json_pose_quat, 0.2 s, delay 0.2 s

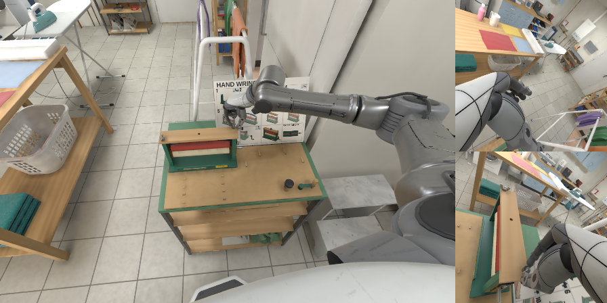R 659 -212 206, -1 0 -100, 70 71 0, 8, tips 16 33 135, 17 67 135, 6 47 80, -11 43 72. L 590 239 644, 61 -69 -39, -58 -72 37, 104, tips 9 10 133, 25 -112 135, 6 -113 135, -11 -113 131. Base. Head -17 52. Camera 127 -21 754, 59 -18 -79, -29 -96 0
{"right": {"position": [0.659, -0.212, 0.206], "rotation": [0.002, -0.379, -0.926, 0.001], "gripper": 0.008, "thumb": [0.016, 0.033, 0.135], "index": [0.017, 0.067, 0.135], "middle": [0.006, 0.047, 0.080], "ring": [-0.011, 0.043, 0.072]}, "left": {"position": [0.590, 0.239, 0.644], "rotation": [0.326, 0.814, -0.180, 0.445], "gripper": 0.104, "thumb": [0.009, 0.010, 0.133], "index": [0.025, -0.112, 0.135], "middle": [0.006, -0.113, 0.135], "ring": [-0.011, -0.113, 0.131]}, "base": [0.000, 0.000, 0.000], "head": [-0.299, 0.902]}

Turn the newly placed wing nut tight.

{"right": {"position": [0.660, -0.213, 0.207], "rotation": [0.041, -0.550, -0.833, -0.028], "gripper": 0.000, "thumb": [0.017, 0.039, 0.134], "index": [0.016, 0.065, 0.135]}, "left": {"position": [0.591, 0.239, 0.644], "rotation": [0.325, 0.814, -0.180, 0.446]}}
